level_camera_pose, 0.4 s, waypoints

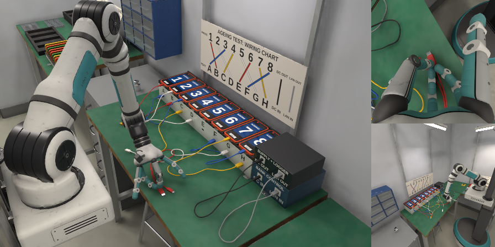R -103 845 848, 35 77 -54, -42 64 64, 4, tips 0 -10 143, 100 -32 140, 7 7 143, -8 6 143, -89 -29 145. Base. Camera 861, -1 57 82, 100 1 0
R474711462535577446458564564004t500500500i500500500m500500500r500500500l500500500 B500500500

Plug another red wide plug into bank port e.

R475708461535577446458564564004m498501500r502503501 B500501500
